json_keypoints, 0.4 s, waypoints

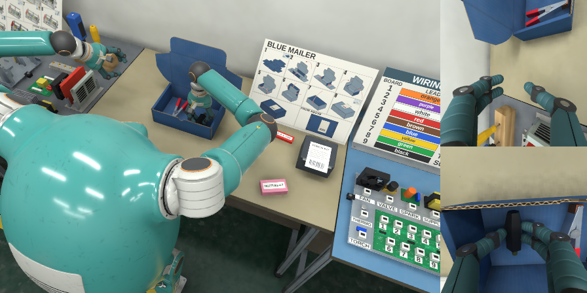R 482 -49 836, -1 0 -100, -1 100 0, 22, tips 0 -20 145, 12 19 146, -12 18 146. L 483 277 985, 62 -25 -74, -76 0 -64, 34, tips 0 26 145, 12 -25 147, -12 -25 146. Base. Camera -243 -363 1734, 57 17 -80, 36 -93 5
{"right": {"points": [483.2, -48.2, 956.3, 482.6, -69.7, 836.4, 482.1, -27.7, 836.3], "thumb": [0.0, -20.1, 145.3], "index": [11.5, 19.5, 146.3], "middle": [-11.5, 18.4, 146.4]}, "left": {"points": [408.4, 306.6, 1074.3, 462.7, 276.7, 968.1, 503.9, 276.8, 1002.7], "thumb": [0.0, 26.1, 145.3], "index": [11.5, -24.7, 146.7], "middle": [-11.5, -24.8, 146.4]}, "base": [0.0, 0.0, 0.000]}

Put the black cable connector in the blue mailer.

{"right": {"points": [483.6, -48.6, 947.7, 483.1, -62.7, 827.7, 482.8, -34.9, 827.7], "thumb": [0.0, -16.2, 144.3], "index": [11.5, 16.4, 145.5], "middle": [-11.5, 15.1, 146.0]}, "left": {"points": [408.3, 306.8, 1074.2, 462.7, 276.8, 968.1, 503.9, 276.8, 1002.9], "thumb": [0.0, 26.3, 145.3], "index": [11.5, -24.6, 146.7], "middle": [-11.5, -25.0, 146.2]}, "base": [-0.1, 0.0, 0.000]}
